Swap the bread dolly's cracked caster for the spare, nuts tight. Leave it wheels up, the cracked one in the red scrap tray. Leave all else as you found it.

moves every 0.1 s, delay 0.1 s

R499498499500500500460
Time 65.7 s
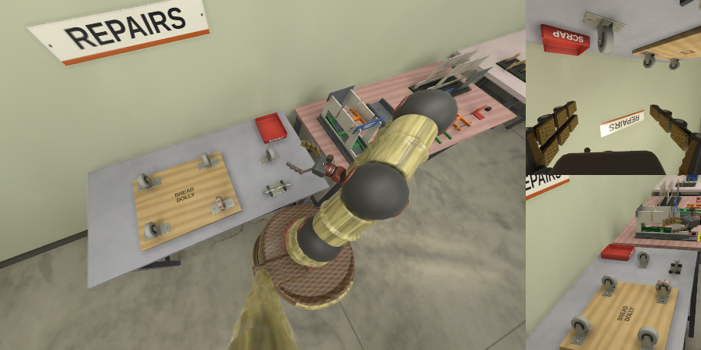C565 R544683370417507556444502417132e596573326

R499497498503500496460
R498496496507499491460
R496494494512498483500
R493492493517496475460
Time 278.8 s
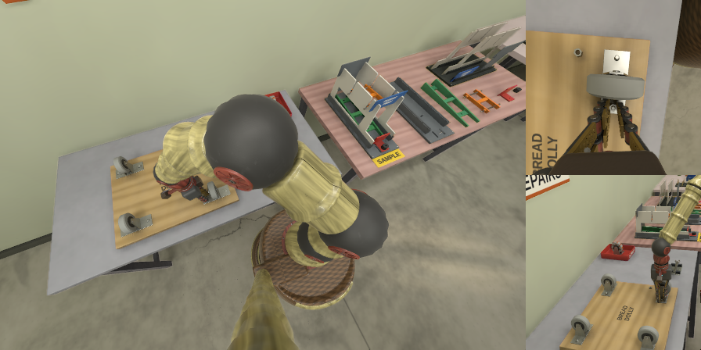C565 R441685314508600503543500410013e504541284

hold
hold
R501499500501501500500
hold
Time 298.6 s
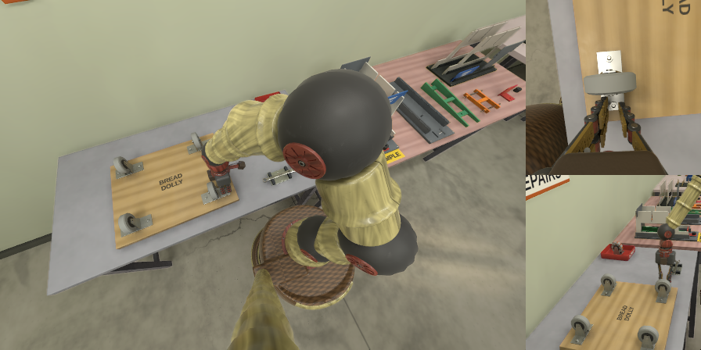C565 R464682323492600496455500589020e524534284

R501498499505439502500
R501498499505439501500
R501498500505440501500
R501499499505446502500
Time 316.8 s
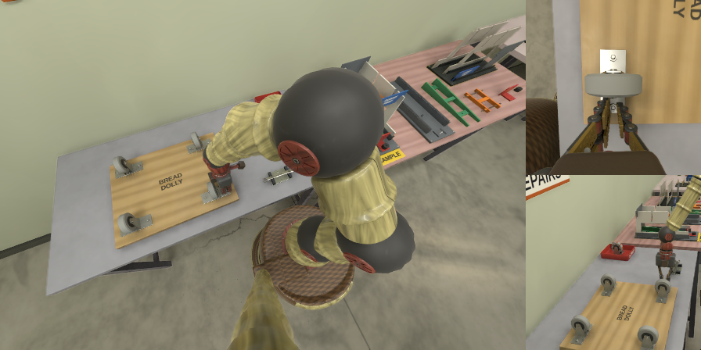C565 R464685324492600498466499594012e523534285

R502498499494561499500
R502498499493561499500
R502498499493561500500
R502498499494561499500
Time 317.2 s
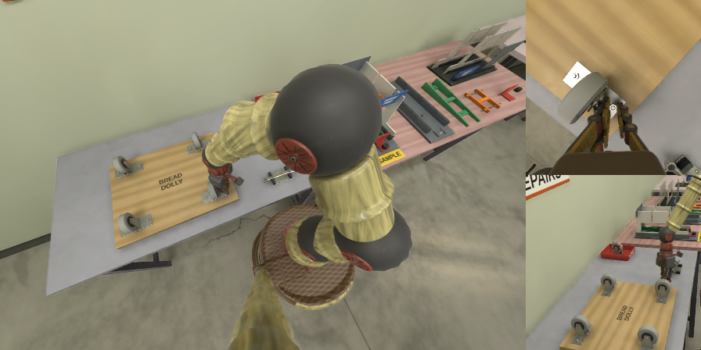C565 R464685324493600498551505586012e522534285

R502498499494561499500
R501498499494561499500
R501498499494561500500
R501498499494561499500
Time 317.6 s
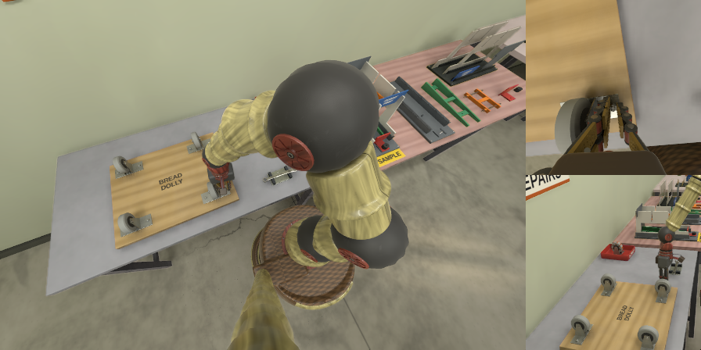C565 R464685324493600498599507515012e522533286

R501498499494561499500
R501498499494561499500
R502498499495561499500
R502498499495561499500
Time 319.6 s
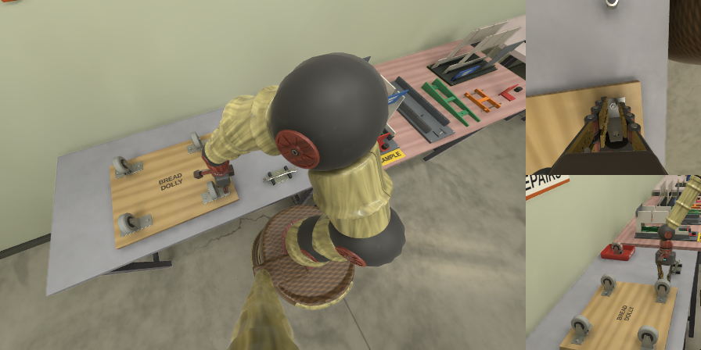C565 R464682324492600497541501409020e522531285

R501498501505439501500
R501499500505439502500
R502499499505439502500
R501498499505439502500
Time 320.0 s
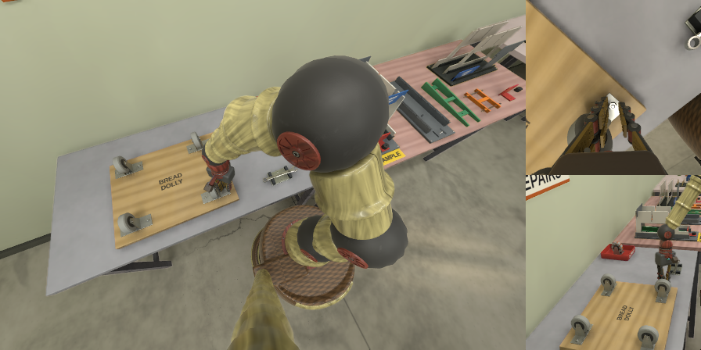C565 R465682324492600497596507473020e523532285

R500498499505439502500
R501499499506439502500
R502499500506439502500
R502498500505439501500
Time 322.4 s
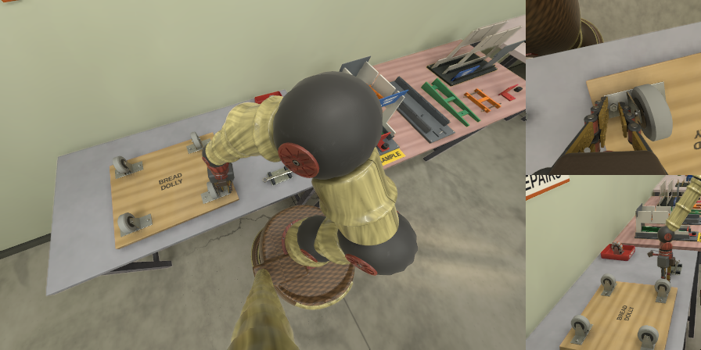C565 R464685324493600497403492479020e523535285

hold
hold
hold
hold
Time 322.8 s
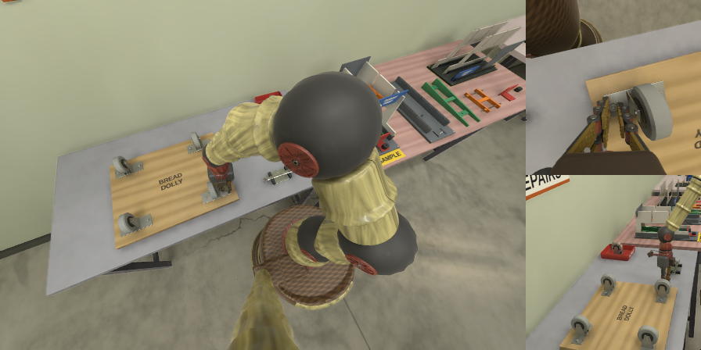C565 R464685324492600497402492480014e523535285

hold
hold
R502498499500504500500
R502498499498521500500
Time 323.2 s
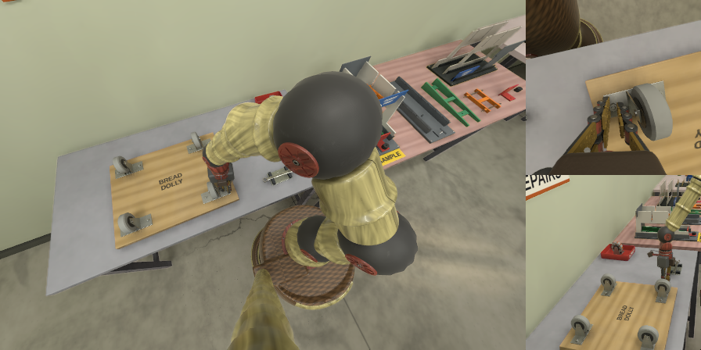C565 R464685324492600497402492480013e523535285

R502498499497539499500
R502498499495552499500
R502498499494559499500
R502498500494561498500
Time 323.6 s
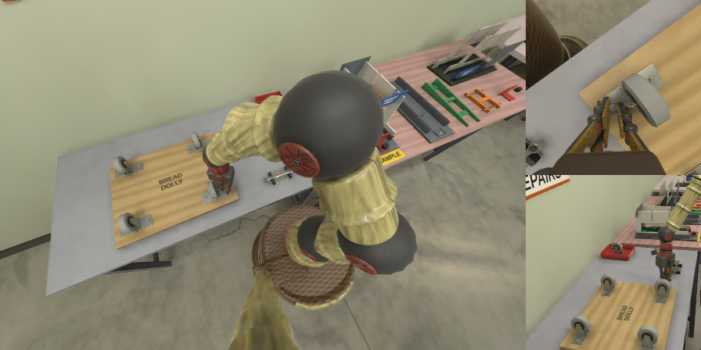C565 R464685324492600497404493527012e524535284

R502498500494562498500
R502498499494562499500
R502498499494562499500
R502498499494562500500
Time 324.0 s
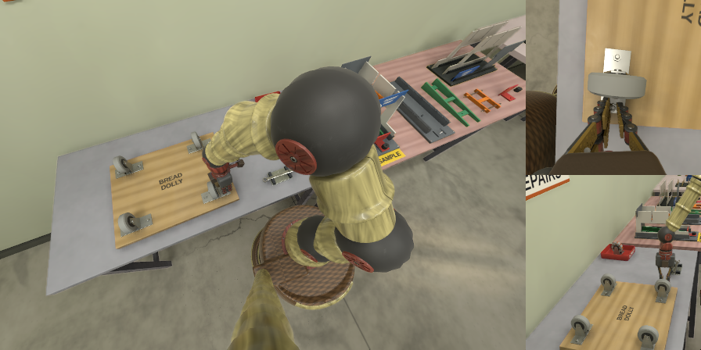C565 R464685324493600498459499591012e523534285

R502498499494562500500
R502498499494562500500
R502498500494562500500
R502498500493562499500
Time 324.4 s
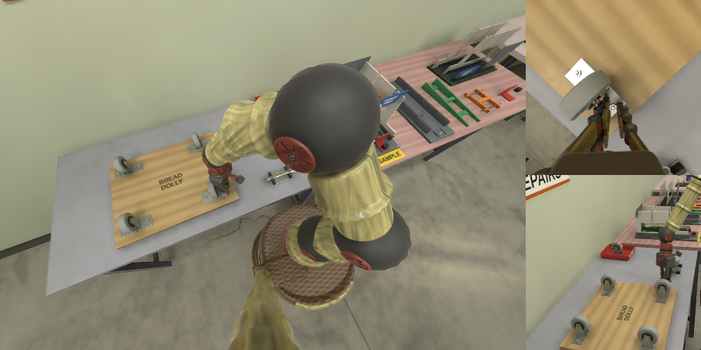C565 R464685324493600498544505590012e522534285

R502498500493562500500
R502498500494562500500
R502498500494562500500
R502498500494562500500
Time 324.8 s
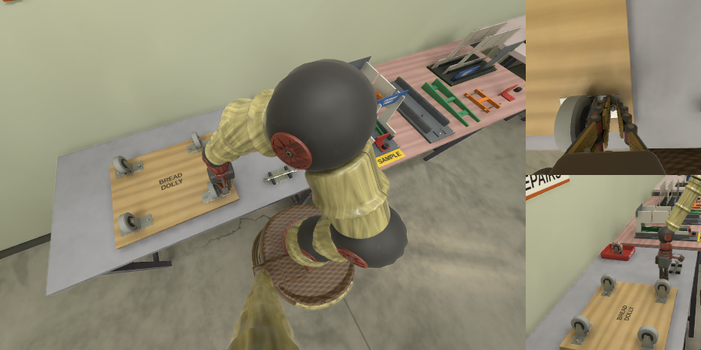C565 R465685324493600497597507524012e522533286

R502498500494563500500
R502498500495563500500
R502498500495562500500
R502498500494562500500
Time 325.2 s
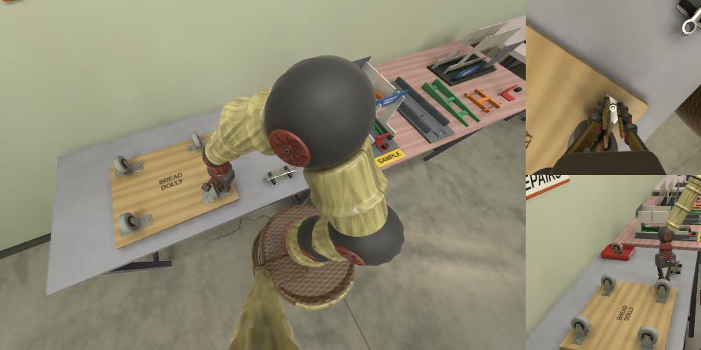C565 R465685324493600497580504440012e521532287

R502498500494562500500
R502498500494558499500
R502498500495551498510
R502498500497532499508
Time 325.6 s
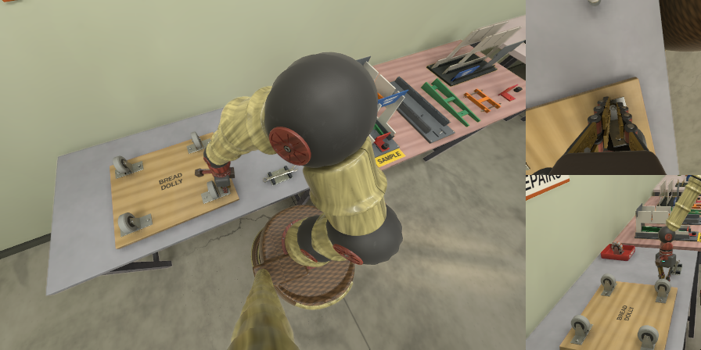C565 R464685324491600497507498400012e521532287

hold
R502498500499502500500
hold
hold
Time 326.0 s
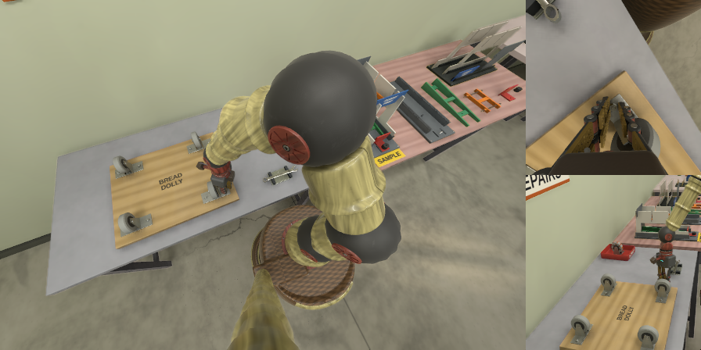C565 R464685324492600497479496402022e521532287

R502498500500499500500
R502494499500495500500
R502490499501488500500
R501490500503469501500
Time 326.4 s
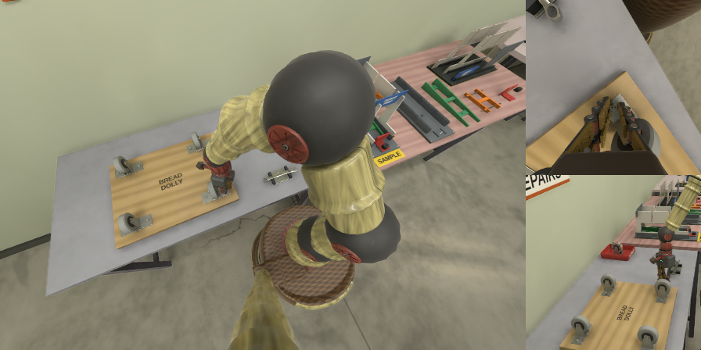C565 R465684324492600496481495402020e521532287

R500490502505450502500
R502497500505441502500
R502499500505439502500
R502499500506439501500
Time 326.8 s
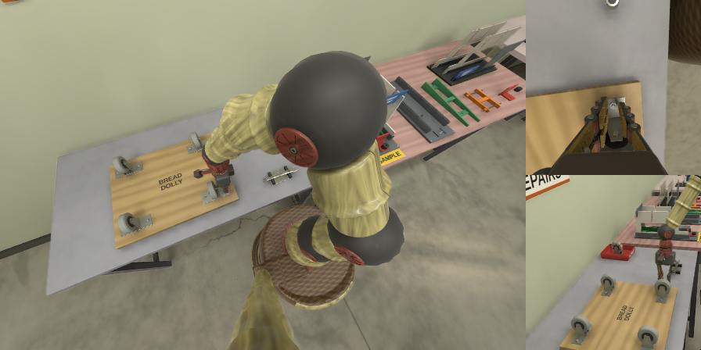C565 R464682324492600497541500409020e522531286

R502498500506439502500
R501498499505439502500
R501498499505439502500
R501499499505440501500
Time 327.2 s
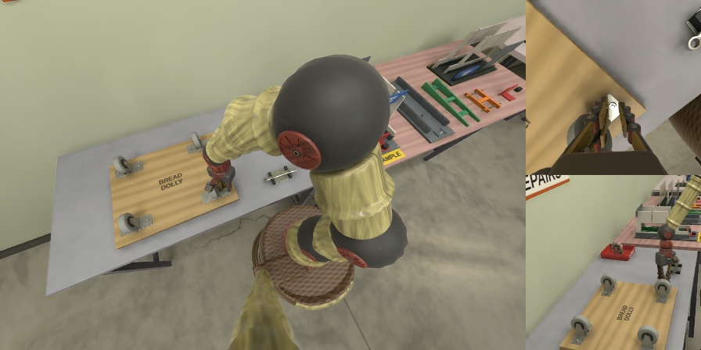C565 R465682324492600497596507473020e523532285

R501499499506440501500
R501498500506439502500
R502498500505439502500
R502498500505439502500
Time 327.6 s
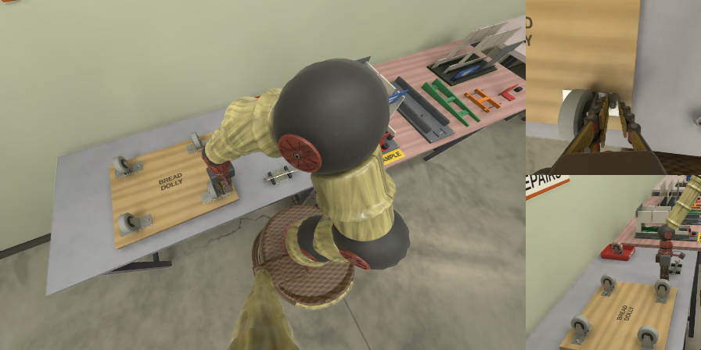C565 R465682324492600497582508557020e523532285

R501499500505439502500
R500498499505439502500
R500499498506439501500
R500498498506439501500
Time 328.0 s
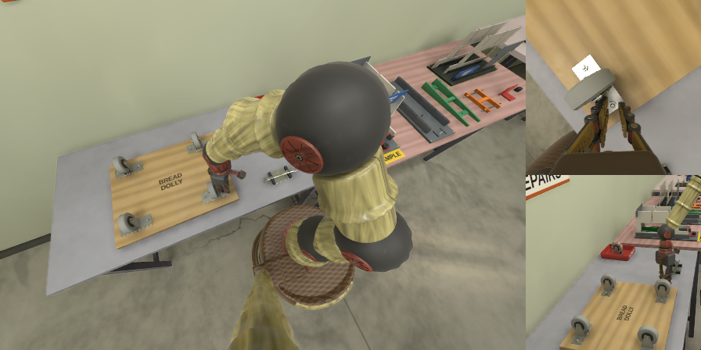C565 R464682324492600496508504600020e524533284

R501498499505439502500
R501498500505439502500
R501499500505439502500
R501499499506439502500
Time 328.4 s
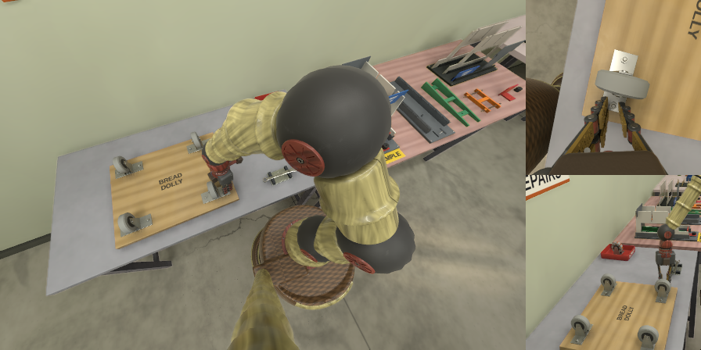C565 R464682324492600497428497570020e524534284

R502498499505441502500
R502498499505447501500
R501498500504456501500
R501498500502473501500
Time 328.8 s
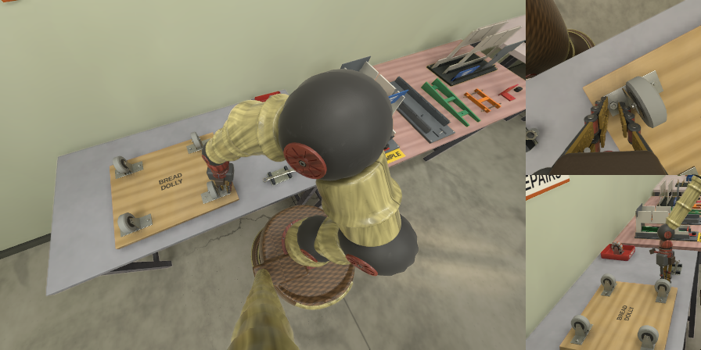C565 R464682324492600497401492494020e525534284

R501498499501490501500
hold
hold
R501498500499513500500
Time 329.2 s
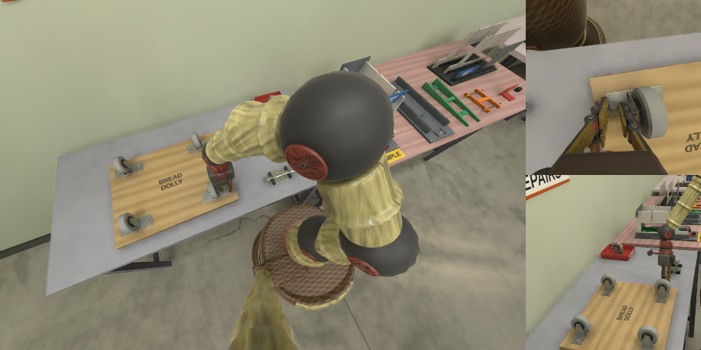C565 R464682324492600497405492470020e525534283

R500499500498523499500
R501503500498518499500
R501507499
R502506499
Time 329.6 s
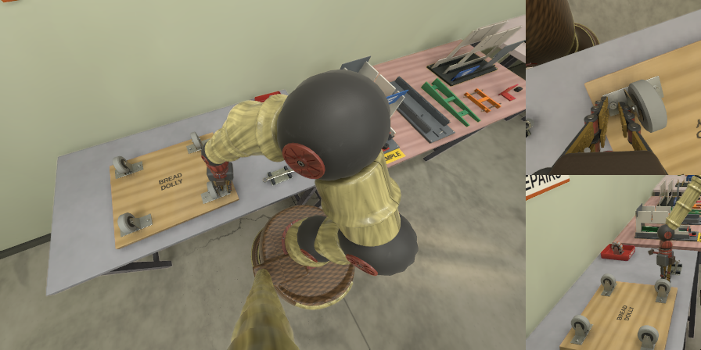C565 R464683324493600497401492491020e524534284

hold
hold
R501499499500500500480
hold
hold
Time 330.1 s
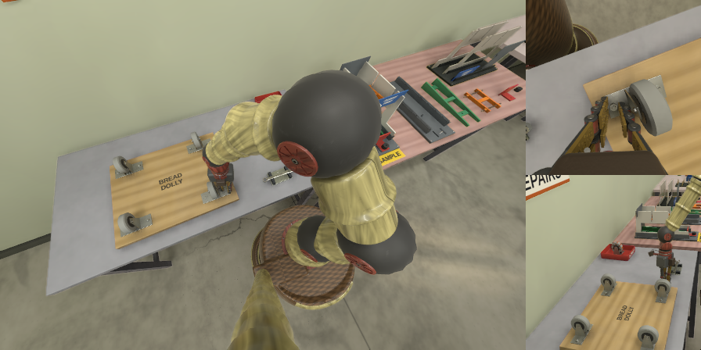C565 R464685324493600496401492492020e523535285

hold
hold
hold
hold
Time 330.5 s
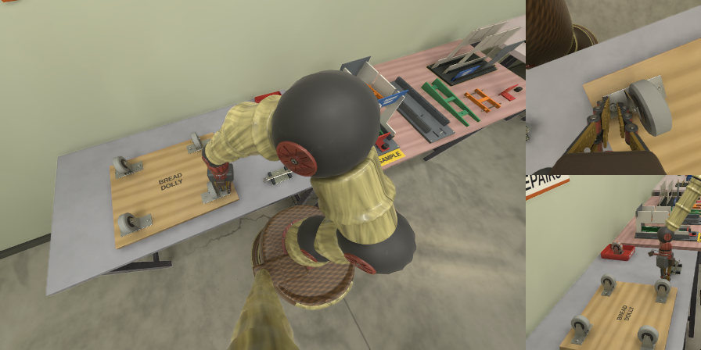C565 R464685324493600496401492492014e523535285

hold
hold
hold
R502499499500510500500
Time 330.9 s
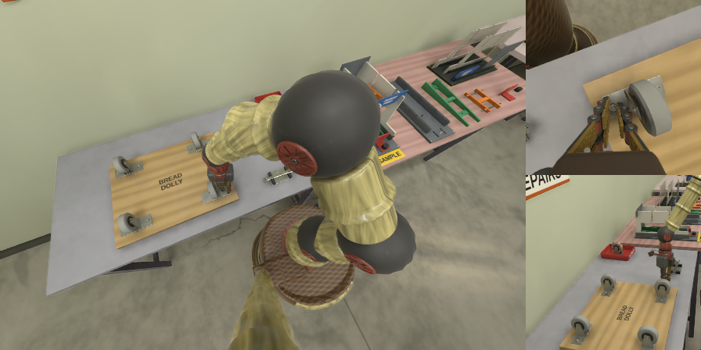C565 R464685324493600496401492492013e523535285

R502499499498528500500
R502499499497541500500
R502499499496545499500
R502498499496536499510
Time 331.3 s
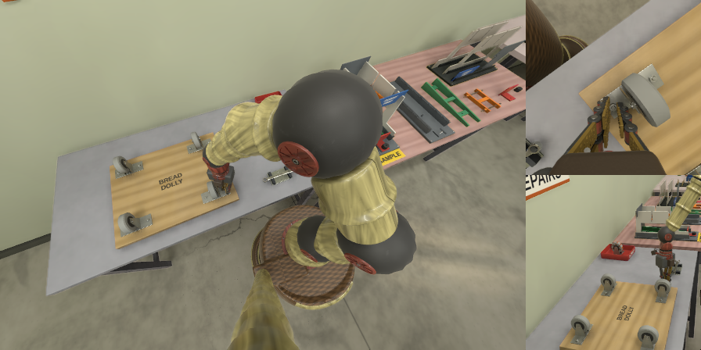C565 R464685324492600498404493525012e523535285

R502498499497518499508
R502498499499505500500
hold
hold
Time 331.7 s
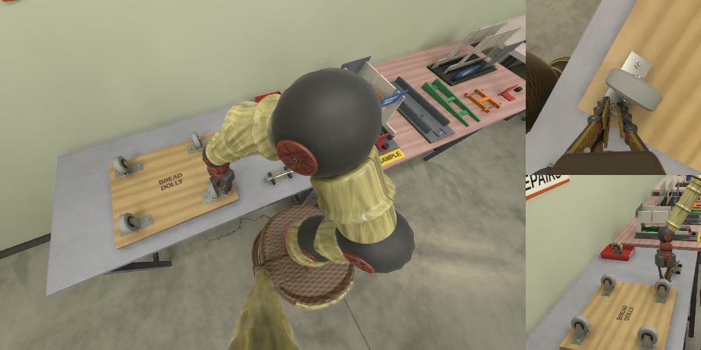C565 R464685324492600497417495555012e523534285

hold
hold
hold
hold
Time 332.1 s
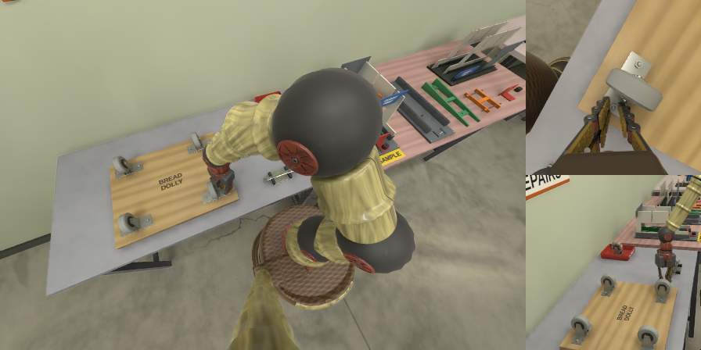C565 R464685324492600497417495555020e523534285

hold
hold
R501499500500499500480
hold
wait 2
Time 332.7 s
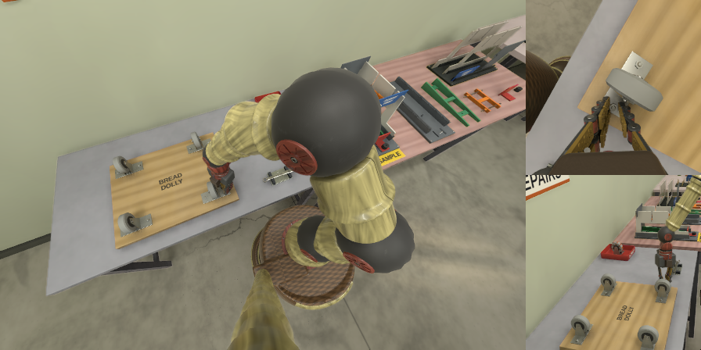C565 R464685324492600497416495555020e523535285

hold
hold
hold
hold
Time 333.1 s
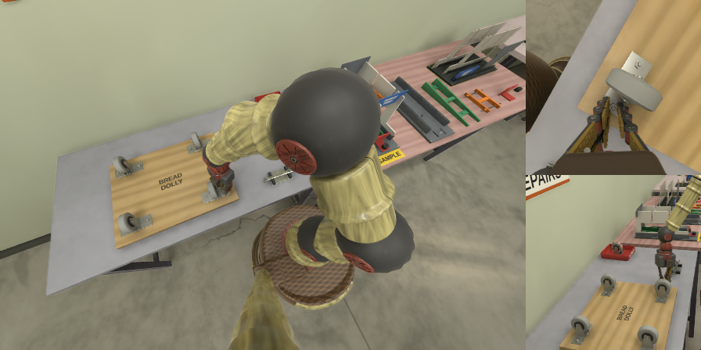C565 R464685324492600497416495555013e523535285

hold
hold
R502499499499504500500
R502499499498523500500
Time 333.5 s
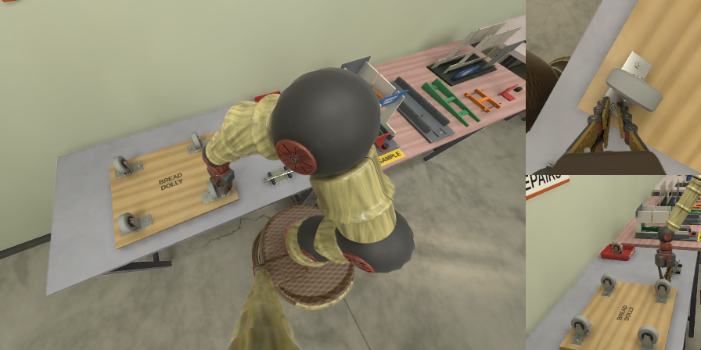C565 R464685324492600497416495555012e523535285

R502499499496544499500
R502499499495556498500
R502499499494560498500
R502499499494561499500
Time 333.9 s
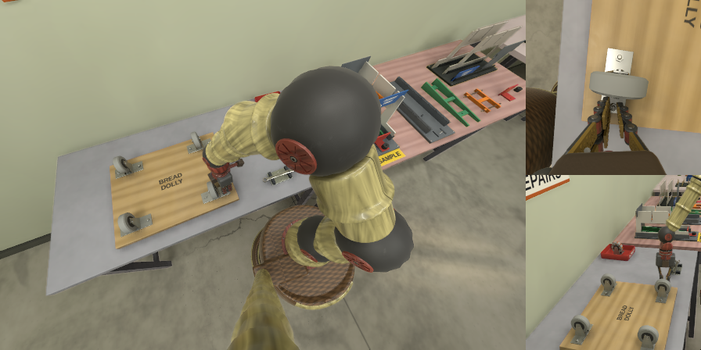C565 R464685324492600498455499589012e523534285

R502499499494562499500
R502499499494562500500
R502498499494562500500
R501498499494561499500
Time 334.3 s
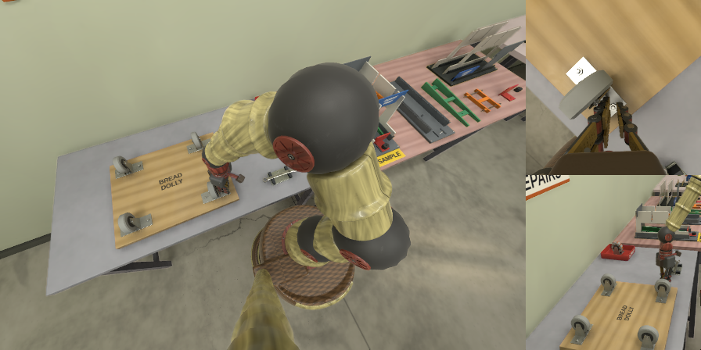C565 R464685324493600498540505592012e522533285

R501498499493561499500
R501498500494562500500
R501498500494564500500
R500499501494564500500
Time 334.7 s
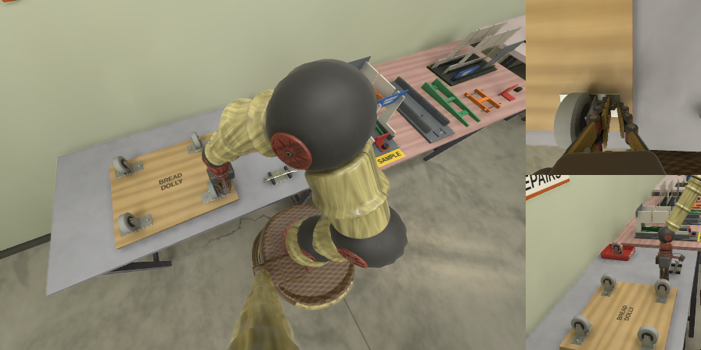C565 R464685324493600497595507530014e521533286

R501499502495564500500
R502499503495563499500
R503499503495563499500
R503499501495563499500
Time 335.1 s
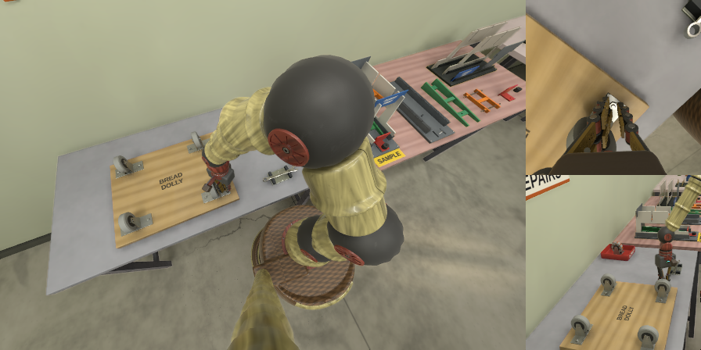C564 R464684324493600496583504445015e521533287

R502499500496562498500
R501499500495561498500
R502499500496556498507
R502499500498536499500
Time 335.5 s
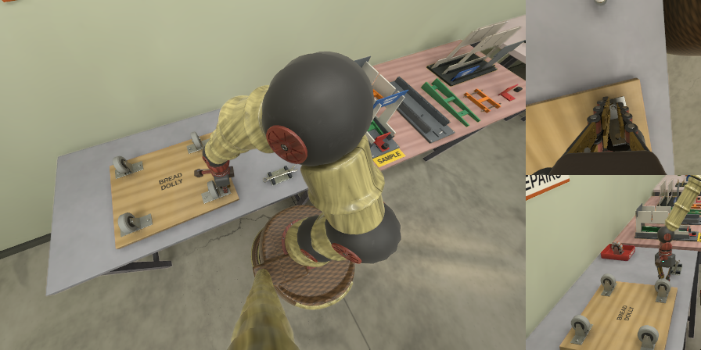C565 R464685324493600496511497401014e520532287

R501499500499515500500
hold
hold
hold
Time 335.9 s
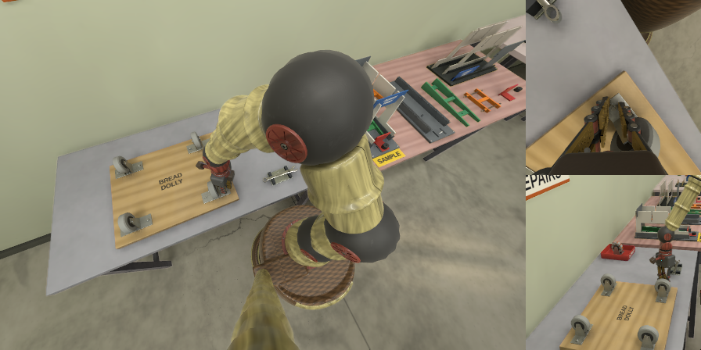C565 R464685324492600496478495402020e520532287

R501498499500499500500
R501495499501495500500
R502491500501488501500
R502491500502473501500
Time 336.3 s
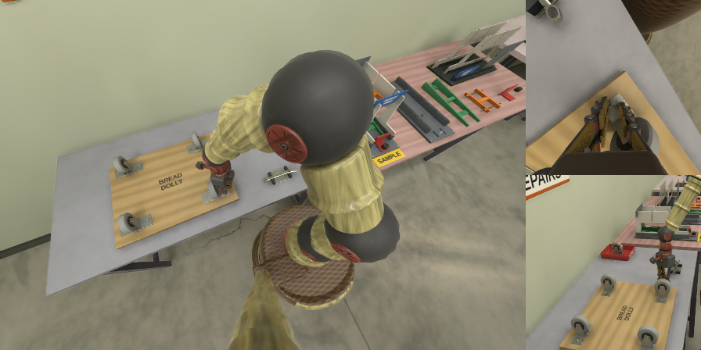C565 R464684324493600497481495402020e520532287

R502494499504458501500
R501498499505450501500
R501499500504450502500
R502499500503457501500
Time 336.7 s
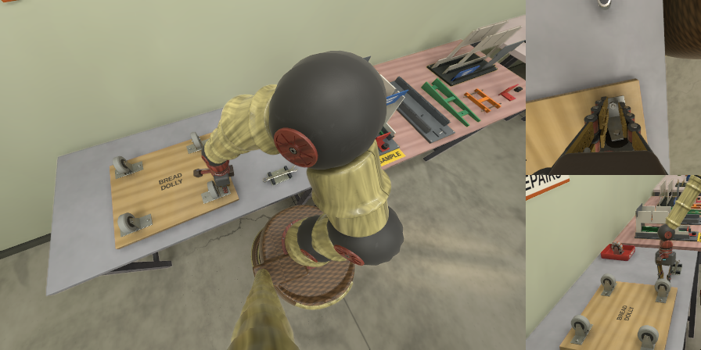C565 R464682324492600497533500406020e522531285

R502498500503467501500
R502498499502481501500
hold
hold
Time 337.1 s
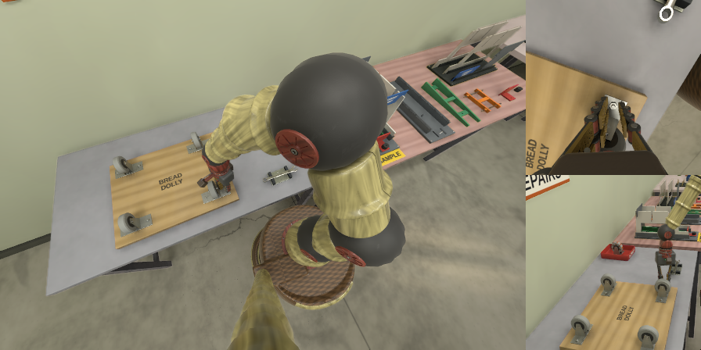C565 R465682324492600497573504432020e522531285

hold
R502491500500500500509
R504484501500497500500
R511481503501490500500
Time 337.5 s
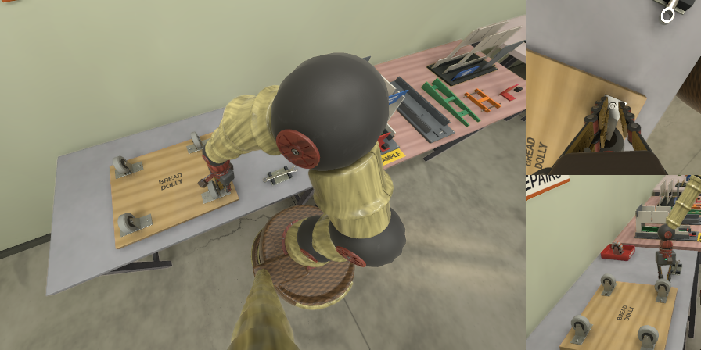C565 R465681324492600497574504433020e523531285

R519484504502481500500
R526485507503471500500
R532487510503463499500
R535489511503458499500
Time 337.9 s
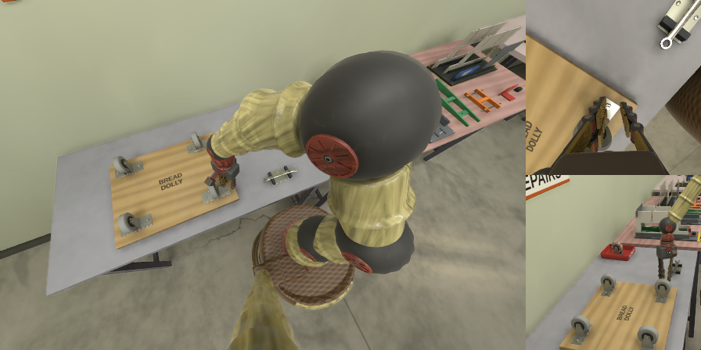C565 R471675326492600497589505454030e530528281

R537491511504456499500
R537492511504456499500
R537493511504456499500e511495495
R537495511503455498500
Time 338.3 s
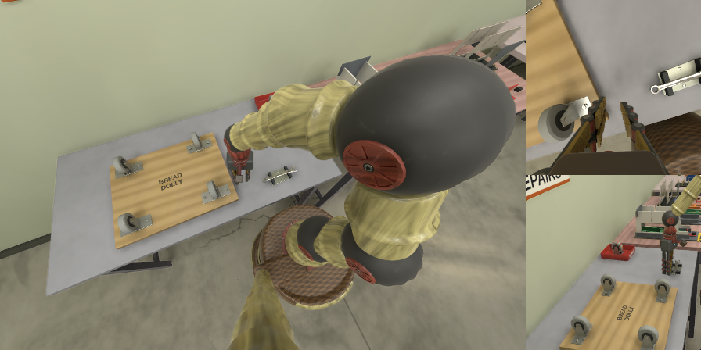C565 R485671331494600498599506514029e538527277

R537495511503455498500
R537497510503456498500
R537497510503456498500
R537499511503455498500
